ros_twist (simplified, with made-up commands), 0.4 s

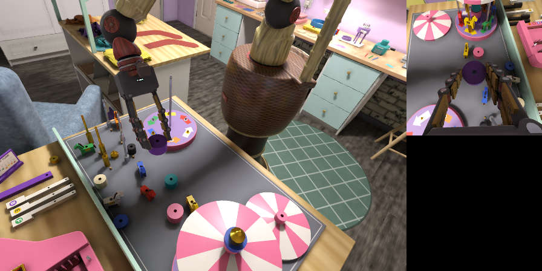R 592 367 196, -20 58 -79, 94 33 1, 50. Camera 638 780 618, -29 -66 -70, -95 29 12

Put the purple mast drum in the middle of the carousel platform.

twist: {linear: {x: -0.080, y: -0.213, z: 0.130}, angular: {x: 0.00, y: 0.00, z: 0.00}}
gripper: {position: 0.043}
